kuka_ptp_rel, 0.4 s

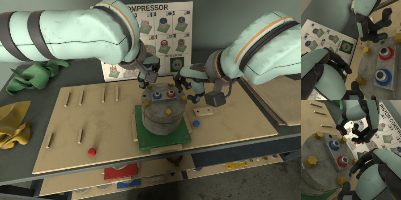R joints 136 75 -105 134 95 -57 78, 446 -98 181, 0 0 -100, 84 54 0, 11, tips 14 23 90, 15 56 91, 5 37 62. L joints 108 50 -70 115 97 -86 86, 495 -5 181, 0 0 -100, -85 53 0, 10, tips 14 -24 90, 14 -56 91, 5 -36 63. Torso joints 155. Base. Head -1 37. Camera 207 -2 460, 63 -1 -78, -2 -100 0

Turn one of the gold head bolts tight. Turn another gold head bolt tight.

R: PTP_REL {A1 -0.57, A2 -0.15, A3 -0.11, A4 0.20, A5 -1.06, A6 0.20, A7 0.56}
L: PTP_REL {A1 -0.52, A2 -0.20, A3 -0.22, A4 0.11, A5 -0.81, A6 0.25, A7 0.14}
L: GRIP(10.1)
